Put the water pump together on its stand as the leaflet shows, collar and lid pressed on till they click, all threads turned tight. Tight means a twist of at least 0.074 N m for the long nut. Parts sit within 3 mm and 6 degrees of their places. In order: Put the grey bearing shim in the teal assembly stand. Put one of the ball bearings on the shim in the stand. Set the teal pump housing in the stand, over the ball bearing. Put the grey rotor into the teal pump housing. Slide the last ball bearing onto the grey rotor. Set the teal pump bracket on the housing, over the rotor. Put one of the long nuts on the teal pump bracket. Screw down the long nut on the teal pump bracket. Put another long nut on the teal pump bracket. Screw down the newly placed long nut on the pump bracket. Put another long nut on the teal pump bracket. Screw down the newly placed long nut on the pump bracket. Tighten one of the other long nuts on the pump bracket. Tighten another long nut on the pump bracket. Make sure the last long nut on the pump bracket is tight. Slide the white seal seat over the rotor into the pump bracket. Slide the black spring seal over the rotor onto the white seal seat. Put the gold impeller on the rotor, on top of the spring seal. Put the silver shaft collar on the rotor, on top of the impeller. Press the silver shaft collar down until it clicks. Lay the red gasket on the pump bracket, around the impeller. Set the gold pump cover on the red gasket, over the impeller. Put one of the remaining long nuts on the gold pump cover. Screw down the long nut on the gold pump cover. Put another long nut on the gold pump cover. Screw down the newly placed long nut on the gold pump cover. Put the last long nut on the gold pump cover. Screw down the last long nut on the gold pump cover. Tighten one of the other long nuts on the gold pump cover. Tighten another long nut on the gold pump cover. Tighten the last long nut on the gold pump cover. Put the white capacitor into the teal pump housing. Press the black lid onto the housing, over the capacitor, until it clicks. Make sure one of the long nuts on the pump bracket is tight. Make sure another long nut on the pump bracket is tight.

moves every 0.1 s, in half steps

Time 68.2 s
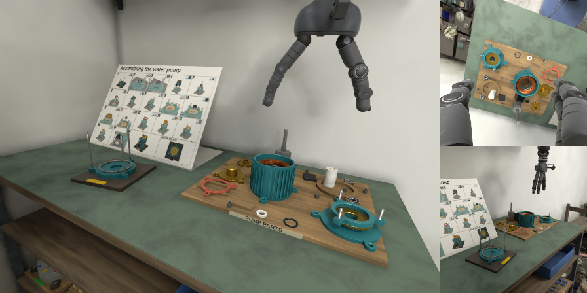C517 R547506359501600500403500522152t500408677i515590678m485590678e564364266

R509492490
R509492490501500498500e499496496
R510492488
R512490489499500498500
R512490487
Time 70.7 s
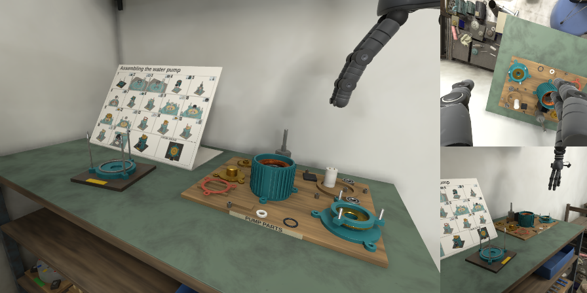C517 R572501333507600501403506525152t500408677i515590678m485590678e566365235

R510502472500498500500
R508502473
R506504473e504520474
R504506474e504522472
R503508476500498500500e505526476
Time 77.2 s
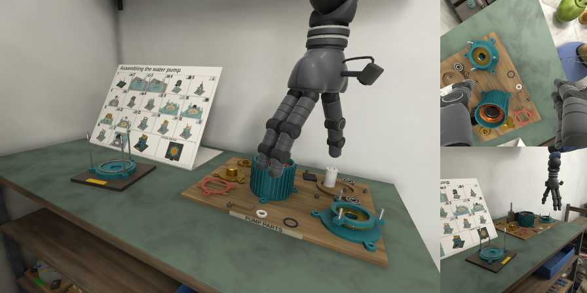C517 R541529340499600500415499448152t500408677i515590678m485590678e572412243

R498496501501498498500
R496496499
hold
Re500496500
R498496499
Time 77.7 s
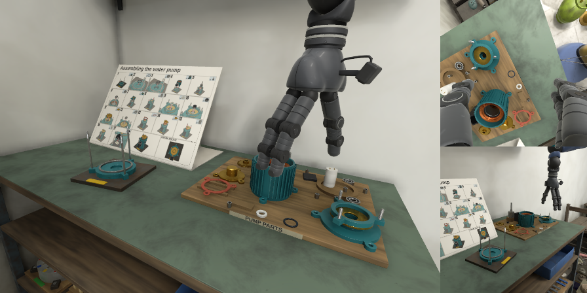C517 R540529340500600500415500447152t500408677i515590678m485590678e572412243

hold
hold
hold
R495508503500488500500t500505500i500495500m500495500
R493526508500476500500t500512500i500488500m500488500
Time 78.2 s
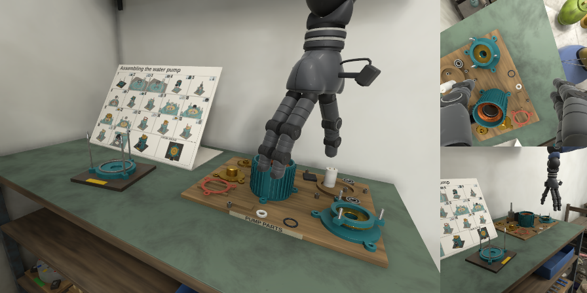C517 R540531341500600500419500442152t500412677i515586679m485586679e572412244

R490560512500468500500t500511500i500489500m500489500
R490592512500464500500t500510499i500490499m500490499e497524537
R490608514500462500500t500507499i500489499m500489499e497526547
R490606512502462501500t500506500i500489500m500489500
R491586508502472501500t500506500i500488500m500488500
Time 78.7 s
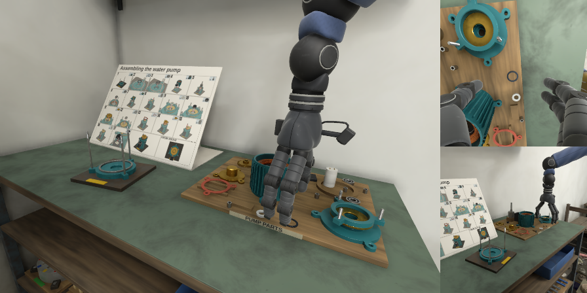C517 R538557345499600499442499418118t500427677i515567678m485568678e571419256

R493562502502484499500t500507500i500487500m500488500
R496532501502492499500t500508500i500488500m500488500
Rt500508500i500488500m500488500
Rt500509500i500488498m500488499
Rt500509500i500488493m500488494
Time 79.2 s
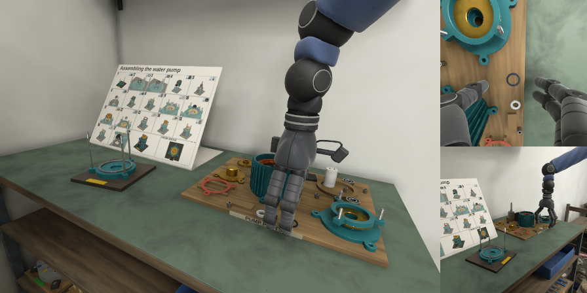C517 R538563346500600500447500415086t500439677i515548677m485548677e570422259

Rt500510500i500488488m500488488
Rt500510500i500487485m500487484
Rt500510498i500489489m500489488
R496498499t500512490i500496494m500496494
Rt500512485i500498498m500498498
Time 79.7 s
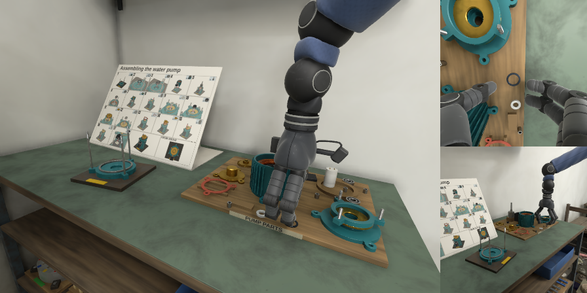C517 R538563346500600500447500415051t500457670i515531660m485532660e570422259

Rt500512485i500497500m500497500
R498496499t500510491
Rt500505500i500499500m500499500
Rt500504502i500493497m500493497
Rt500498499i500499500m500499500
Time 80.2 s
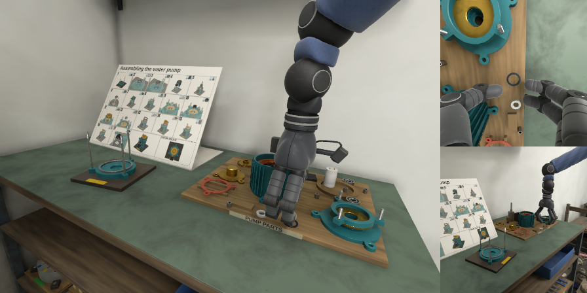C517 R538563346500600500447500416036t500469661i515528659m485528659e570422259

Rt500500498i500501501
Rt500501498
hold
hold
hold
R510514495
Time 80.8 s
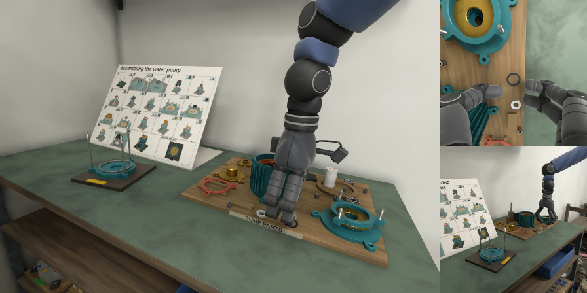C517 R538564346500600500447500415036t500470658i515528660m485528660e570422259

R519532491
R512532493
R503520497
R498508499
hold
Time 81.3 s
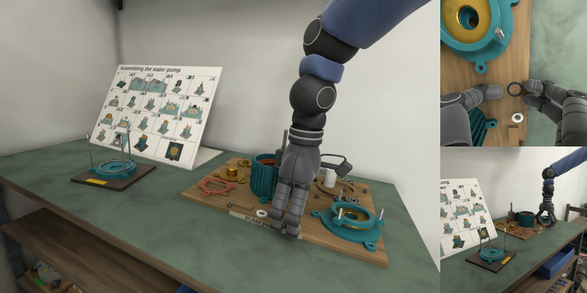C517 R541570345500600500447500416035t500470658i515528659m485528659e570424260

Rt500500501m500501501
R499502498
hold
R499500498
R499498498t500504501i500497501m500497501
Ri500496501m500496501
Rt500504500i500495500m500495500
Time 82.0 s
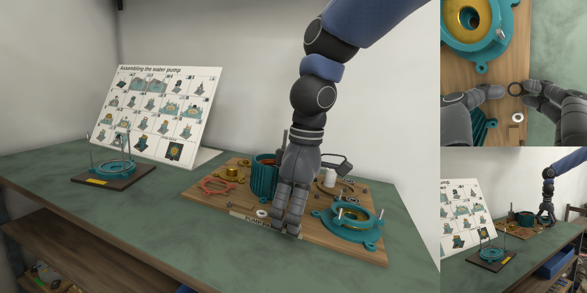C517 R541569345500600500447500415029t500474659i515526660m485525660e570424259

Rt500503500i500495500m500495500
Ri500495500m500495500
R497498497t500503500i500495500m500495500
Rt500503500i500495500m500495500
Rt500503500i500495500m500495500
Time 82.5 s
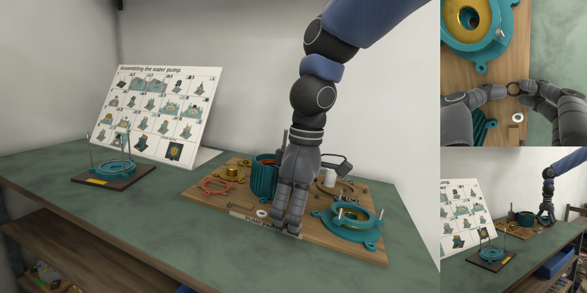C517 R541569345500600500447500415020t500477659i515519660m485519660e570424259

Rt500499500i500499500m500499500
Rt500501499i500499499m500499499
Rt500502498i500498498m500498498
R499494498t500504499i500497499m500497499
R497488497t500504499
R496478499
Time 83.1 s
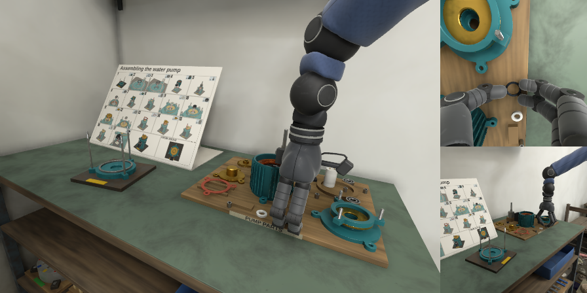C517 R541568345500600500447500415019t500477659i515519660m485518660e570424259

R498472499
R498468499
R496468499
R496478499
hold
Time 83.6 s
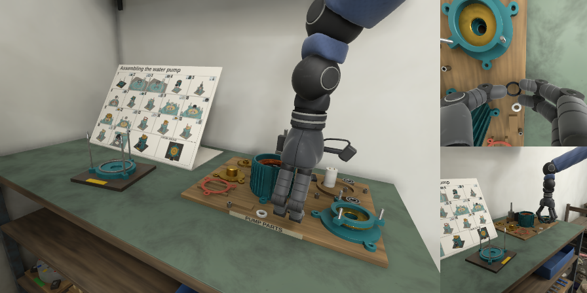C517 R541562345500600500447500416019t500477659i515519660m485518660e571421256

hold
hold
hold
R478472504500498500500
R454446507500494500500e500486506
R425430513500490500500e498484520
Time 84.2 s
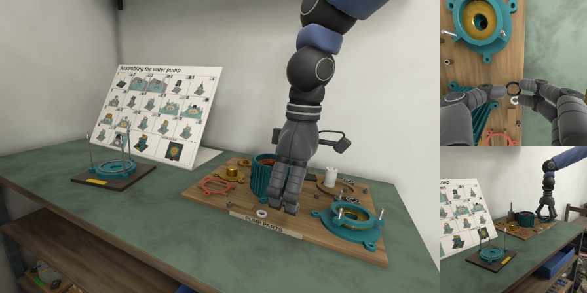C517 R537557346500600500448500414019t500477659i515518660m485518660e571420257

R403426519500486500500e496490536
R387442523498484499500e494496557
R377456526498482499500e488502576
R374466531498480499500e482508590
R371468533499480502500e476508595
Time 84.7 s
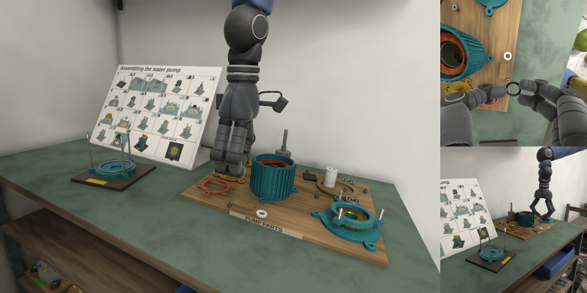C517 R507543353501600500462500408019t500477659i515518660m485518660e568419274

R373470535499482502500e470508602
R375468540500482500500e464506608
R376470545498482499500e455506616
R379472550498480501500e446504618
R380474554499480502500e441502614
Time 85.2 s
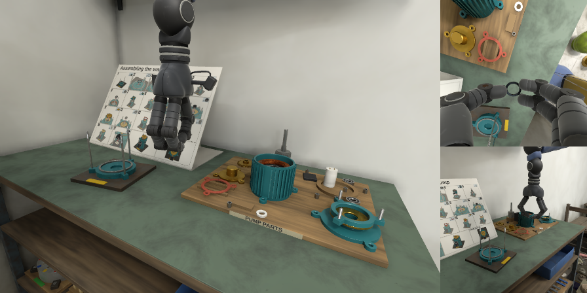C517 R474535364500600500479500402019t500477659i515518660m485518660e556420305

R384474560500482500500
R385472564500482500500
R387476565500482500500e423490606
R390482568502482501500e416452607
R394488569502482501500e406430608
